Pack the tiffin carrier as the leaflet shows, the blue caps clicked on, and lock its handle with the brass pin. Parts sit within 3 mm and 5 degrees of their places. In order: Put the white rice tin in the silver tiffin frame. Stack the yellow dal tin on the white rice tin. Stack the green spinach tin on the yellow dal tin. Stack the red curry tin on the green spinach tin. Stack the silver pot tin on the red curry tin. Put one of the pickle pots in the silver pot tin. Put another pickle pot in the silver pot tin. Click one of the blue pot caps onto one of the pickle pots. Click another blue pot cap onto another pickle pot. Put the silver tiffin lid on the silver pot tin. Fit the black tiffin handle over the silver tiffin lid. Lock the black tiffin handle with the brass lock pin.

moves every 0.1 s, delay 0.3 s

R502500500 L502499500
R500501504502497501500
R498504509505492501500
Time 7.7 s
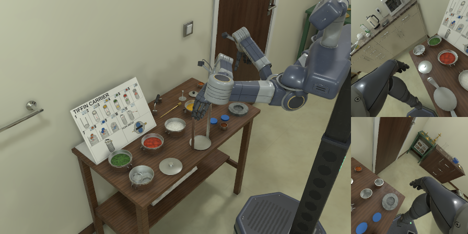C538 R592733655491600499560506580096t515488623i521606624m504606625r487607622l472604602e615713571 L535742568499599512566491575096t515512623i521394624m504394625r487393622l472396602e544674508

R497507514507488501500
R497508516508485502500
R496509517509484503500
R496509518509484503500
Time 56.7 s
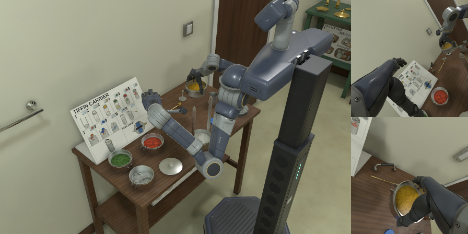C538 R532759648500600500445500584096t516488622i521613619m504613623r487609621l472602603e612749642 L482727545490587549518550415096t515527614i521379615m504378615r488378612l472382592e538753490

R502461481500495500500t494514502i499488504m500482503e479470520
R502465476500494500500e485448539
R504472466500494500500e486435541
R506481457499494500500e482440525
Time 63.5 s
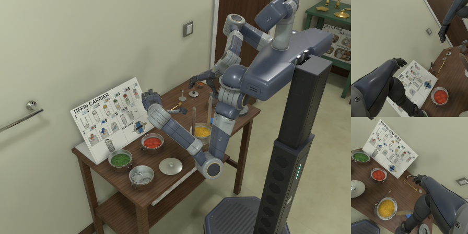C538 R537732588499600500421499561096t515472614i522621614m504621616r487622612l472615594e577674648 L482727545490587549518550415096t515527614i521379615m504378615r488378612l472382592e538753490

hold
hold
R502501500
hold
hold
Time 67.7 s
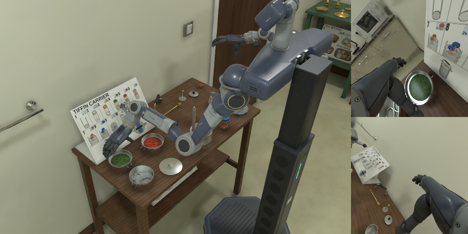C538 R571727678450586506414450512096t515472614i522621614m504621616r487622612l472615594e687720644 L436792553500600500579500561096t515529613i521378614m504377614r487377611l471381590e519752521

hold
hold
R500499499 L500499499
R499499499
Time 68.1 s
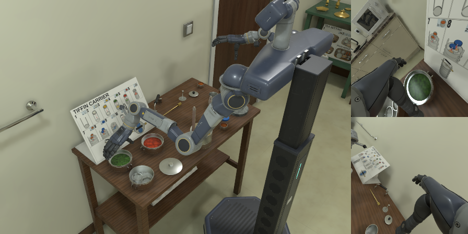C538 R571727678450586506414450512096t515472614i522621614m504621616r487622612l472615594e687720644 L436792553500600500579500562096t515529613i521378614m504377614r488377611l471381590e519752521

hold
L500500499
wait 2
L500510499501500500500
L500521499
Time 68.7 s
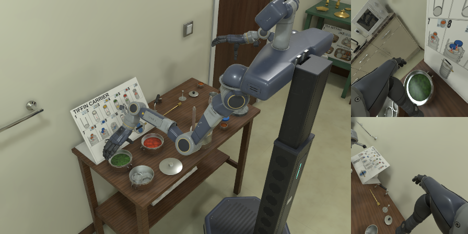C538 R571727678450586506414450512096t515472614i522621614m504621616r487622612l472615594e686720644 L435792553500600500579500562096t515529613i521378614m504377614r488377611l471381590e519752521

L500527499
L500527499
L501522499
L501515499
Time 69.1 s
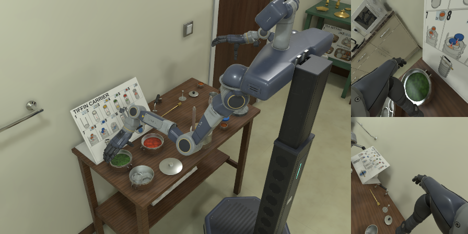C538 R571727678450586506414450512096t515472614i522621614m504621616r487622612l472615594e686720644 L435800553500600500579500561096t515529613i521378614m504377614r488377611l471381590e520753521

L501507499
hold
hold
Lt500495503i500504503m500504503r500504503l501504504
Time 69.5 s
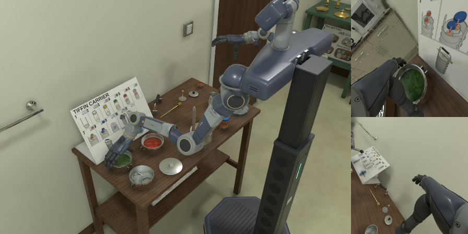C538 R571727678450586506414450512096t515472614i522621614m504621616r487622612l472615594e686720644 L435808553500600500579500562096t515529613i521378614m504377614r488377611l471381590e521753522

Li500505504m500504504r500505504l501505505
Li500505504m500504504r500505504l500505505
Lt500498501i500506503m500505503r500505504l500505504
Li500506504m500506504r500506504l500505504
Lt500498501i500505503m500506503r500506504l500505503
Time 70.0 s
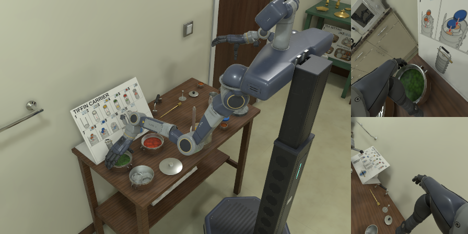C538 R571727678450586506414450512096t515472614i522621614m504621616r487622612l472615594e686720644 L435808553500600500579500562096t515525616i521382617m504381618r488381614l472385594e521753522

Lt500497502i500500501m500505503r500507503l500505503
Lt500496503i500499499m500505503r500507503l500505503
Lt500496503m500505503r500506502l500504503
Lt500496502m500502501r500504501
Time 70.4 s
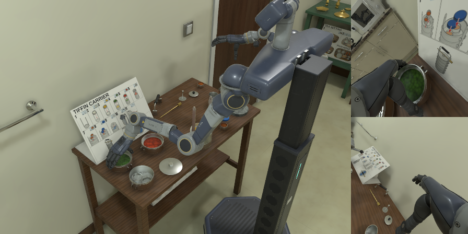C538 R571727678450586506414450512096t515472614i522621614m504621616r487622612l472615594e686720644 L435807553500600500579500562096t515523617i521387620m504388622r488388619l472392599e521753522

Lt500494502i500504502m500502500r500501500
Lt500485504i500509504m500505501r500502501
Lt500477505i499513504m500509501r500504501
Lt500476504i499514504m500511501r500506502
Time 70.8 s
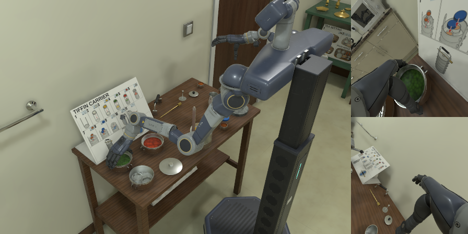C538 R571727678450586506414450512096t515472614i522621614m504621616r487622612l472615594e686720644 L435807553500600500579500562096t515519620i521386619m504390624r488394621l472396602e521753522

Lm500512502
Lm500513502r501507502
Lt498479503
hold
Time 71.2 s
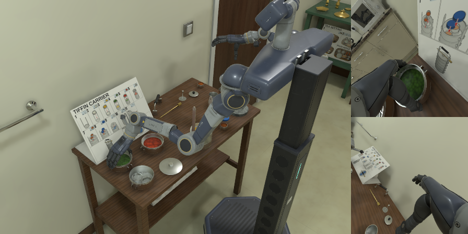C538 R571727678450586506414450512096t515472614i522621614m504621616r487622612l472615594e686720644 L435807553500600500579500561096t516514622i521389620m504389624r487393621l472396602e521753522

Lt496480503m501514502
L500499498
L501490499
L503478501500502500500
L510464509500507500500t495481502r502508502e502501494
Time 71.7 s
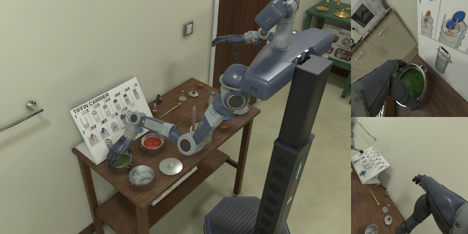C538 R571727678450586506414450512096t515472614i522621614m504621616r487622612l472615594e686720644 L435807553500600500579500561096t517513622i521388620m503389624r487393622l472396602e521753522

L518457517500513500500e504502493
L524460523500516500500t494482502r503508502e507504495
L528467526500518500500e508504497
L528471527500519500500
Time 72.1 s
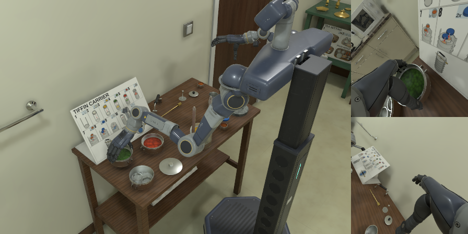C538 R571727678450587506414450512096t515472614i522621614m504621616r487622612l472615594e686720644 L440794557500600500585500553096t517512622i522388620m503388624r486392621l472396603e522754520

L527471526500519500500t493483502i498514505m502516502r503510502
L528471526500519499500
L528470526500519499500
L528470527500519500500
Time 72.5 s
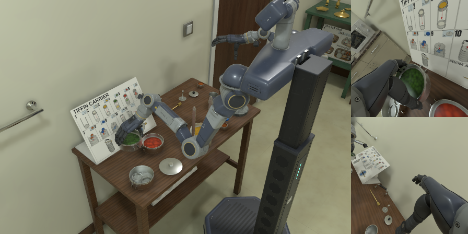C538 R571727678450586506414450512096t515472614i522621614m504621616r487622612l472615594e686720644 L452781569500600500596500527096t516512622i522387620m504388624r487392621l472396603e526756519

L528471526500519500500e491496503
L528471526500519500500e488494504
L527470526500519500500e486492507
L528471526501519499500t496483502i497514504e485490509
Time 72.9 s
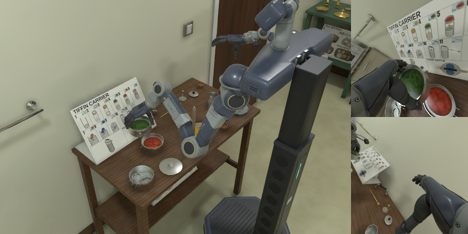C538 R571727678450586506414450512096t515472614i522621614m504621616r487622612l472615594e686720644 L464768581500600500600500498096t514513622i522388620m504389624r487392621l472396603e524755520

L528471526501519499500e483489511
L527470525500519500500e482487514
L527470525500518500500e482485517
L528470526500518500500e482483519
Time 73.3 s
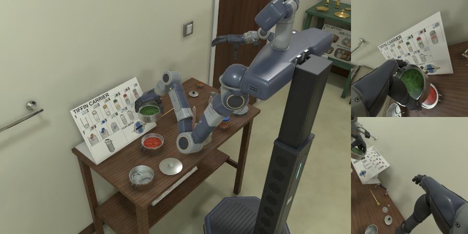C538 R571727678450586506414450512096t515472614i522621614m504621616r487622612l472615594e686720644 L476756593501600501595500468096t514513622i522388620m504389624r487392621l472396603e518752524

L528471526500519500500t497484502m501516502e482482521
L527471526500519499500e483481523
L527471526501519499500e486480524
L528470525501519500500e488479525
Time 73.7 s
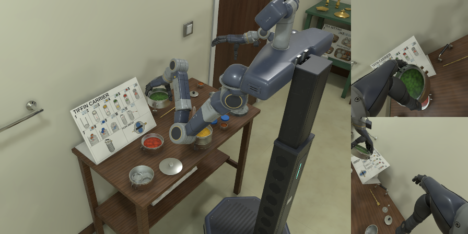C538 R571727678450586506414450512096t515472614i522621614m504621616r487622612l472615594e686720644 L489743605500600500582500443096t514513622i522388620m504389624r487392621l472396603e510744532

L527471524500518500500e489479525
L522476519500514500500
L516483514501510500500
L508490507501506500500t496485502i496514504r504510502
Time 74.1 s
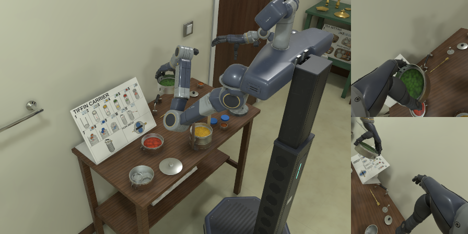C538 R571727678450586506414450512096t515472614i522621614m504621616r487622612l472615594e686720644 L501731617501600500562499421096t515513622i522388620m504389624r487392621l472396603e505735544

L502496500
hold
hold
hold
